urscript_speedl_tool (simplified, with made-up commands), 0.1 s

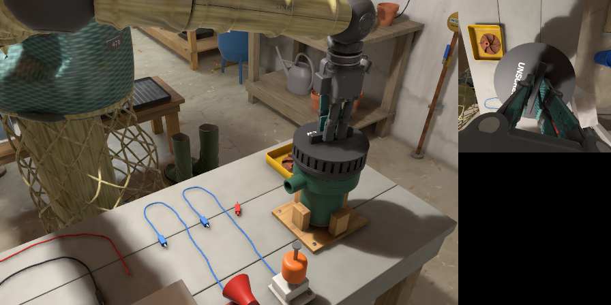R 210 421 680, 0 100 0, 27 0 -96, 14. Camera 688, -1 57 82, 100 3 0

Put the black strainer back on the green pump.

speedl(in_tool([-0.001, 0.005, 0.012, 0.00, 0.00, 0.00]), a=5)
rq_move(255)
